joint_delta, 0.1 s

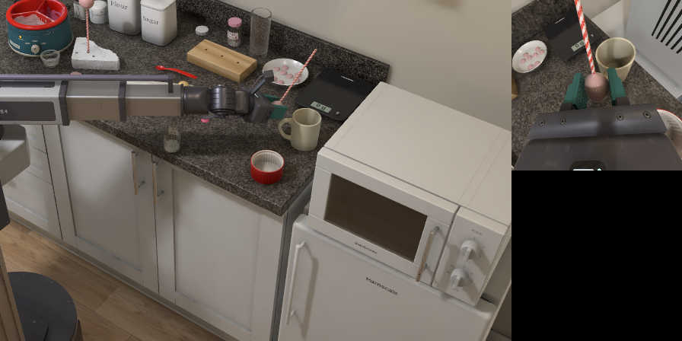R joints 54 121 121 43 -35 132, 569 -604 126, 79 -44 -42, -49 -87 0, 35. Torso joints 643. Base. Camera -852 -1337 1359, 64 36 -68, 53 -85 6

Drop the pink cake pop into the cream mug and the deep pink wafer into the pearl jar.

R488515515466580559499 T502
